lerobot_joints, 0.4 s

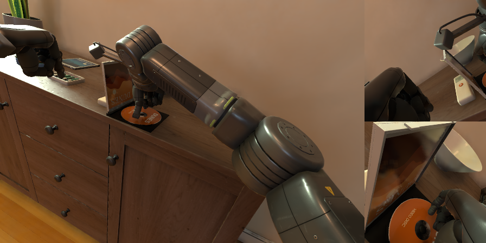R joints 132 14 -83 51 59 -90 64, 802 -161 11, 1 0 -100, 86 -51 1, 34, tips 15 13 110, 15 81 111, 6 44 74, -10 40 66, -21 39 59. L joints 135 26 -88 67 90 -33 10, 817 37 107, 46 -34 -82, -66 50 -57, 0, tips 21 -44 81, 18 -47 124, 6 -43 74, -10 -40 66, -22 -39 60. Torso joints 20. Camera 337 -40 262, 77 -44 -47, -39 -90 21
{"right_j1.pos": 131.7, "right_j2.pos": 14.0, "right_j3.pos": -82.7, "right_j4.pos": 50.7, "right_j5.pos": 58.8, "right_j6.pos": -90.4, "right_j7.pos": 63.8, "right_grip.pos": 36, "right_thumb_x.pos": 14.9, "right_thumb_y.pos": 12.6, "right_thumb_z.pos": 110.4, "right_index_x.pos": 15.0, "right_index_y.pos": 80.7, "right_index_z.pos": 111.1, "right_middle_x.pos": 6.2, "right_middle_y.pos": 43.5, "right_middle_z.pos": 74.1, "right_ring_x.pos": -9.6, "right_ring_y.pos": 40.1, "right_ring_z.pos": 66.0, "right_little_x.pos": -21.3, "right_little_y.pos": 39.4, "right_little_z.pos": 59.4, "left_j1.pos": 134.9, "left_j2.pos": 26.0, "left_j3.pos": -87.8, "left_j4.pos": 66.9, "left_j5.pos": 90.1, "left_j6.pos": -33.0, "left_j7.pos": 9.8, "left_grip.pos": 0, "left_thumb_x.pos": 20.7, "left_thumb_y.pos": -44.4, "left_thumb_z.pos": 80.6, "left_index_x.pos": 17.6, "left_index_y.pos": -47.3, "left_index_z.pos": 124.4, "left_middle_x.pos": 5.8, "left_middle_y.pos": -43.4, "left_middle_z.pos": 74.1, "left_ring_x.pos": -10.1, "left_ring_y.pos": -40.3, "left_ring_z.pos": 66.3, "left_little_x.pos": -22.3, "left_little_y.pos": -38.6, "left_little_z.pos": 59.9, "t1.pos": 19.9}

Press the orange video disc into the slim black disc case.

{"right_j1.pos": 129.9, "right_j2.pos": 14.7, "right_j3.pos": -82.9, "right_j4.pos": 52.1, "right_j5.pos": 57.9, "right_j6.pos": -89.5, "right_j7.pos": 65.0, "right_grip.pos": 36, "right_thumb_x.pos": 15.5, "right_thumb_y.pos": 12.8, "right_thumb_z.pos": 110.7, "right_index_x.pos": 14.5, "right_index_y.pos": 80.7, "right_index_z.pos": 111.1, "right_middle_x.pos": 6.2, "right_middle_y.pos": 43.5, "right_middle_z.pos": 74.2, "right_ring_x.pos": -9.6, "right_ring_y.pos": 40.1, "right_ring_z.pos": 65.6, "right_little_x.pos": -21.1, "right_little_y.pos": 39.1, "right_little_z.pos": 58.7, "left_j1.pos": 134.8, "left_j2.pos": 25.8, "left_j3.pos": -87.7, "left_j4.pos": 66.4, "left_j5.pos": 90.4, "left_j6.pos": -33.1, "left_j7.pos": 9.4, "left_grip.pos": 0, "left_thumb_x.pos": 20.5, "left_thumb_y.pos": -44.3, "left_thumb_z.pos": 81.1, "left_index_x.pos": 16.9, "left_index_y.pos": -47.5, "left_index_z.pos": 124.6, "left_middle_x.pos": 5.8, "left_middle_y.pos": -43.5, "left_middle_z.pos": 74.1, "left_ring_x.pos": -9.9, "left_ring_y.pos": -40.0, "left_ring_z.pos": 66.8, "left_little_x.pos": -22.6, "left_little_y.pos": -37.9, "left_little_z.pos": 60.3, "t1.pos": 19.6}
